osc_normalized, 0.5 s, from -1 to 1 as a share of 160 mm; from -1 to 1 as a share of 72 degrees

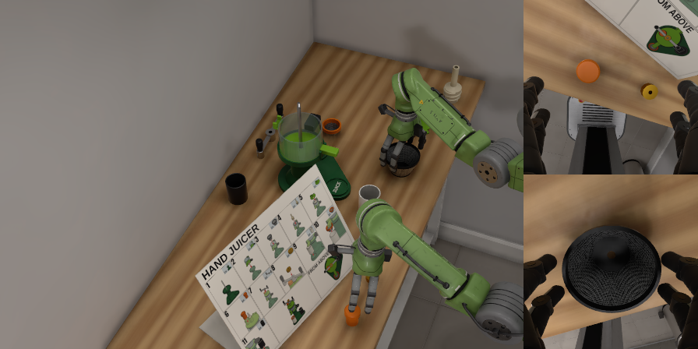R 384 -461 69, 0 0 -100, -57 -82 0, 103, tips 19 -61 147, 18 58 146, -18 59 147, -18 -60 147. L 456 28 145, 13 -9 -99, 8 -99 10, 126, tips 18 74 147, 18 -74 147, -18 -74 147, -18 74 147. Base. Camera 393 993 1572, 18 -65 -74, -98 -19 -8

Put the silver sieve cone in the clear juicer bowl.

[0.003, -0.001, -0.020, 0.000, 0.000, 0.000, -0.41, 0.000, 0.043, 0.000, 0.000, -0.020, -0.001, 0.000, -0.047, -0.001, 0.000, 0.021, -0.007, 0.000, 0.000, 0.000, 0.000, 0.000, 0.000, -1.00, 0.000, 0.000, 0.000, 0.000, 0.000, 0.000, 0.000, 0.000, 0.000, 0.000, 0.000, 0.000, 0.000, 0.000, 0.000]
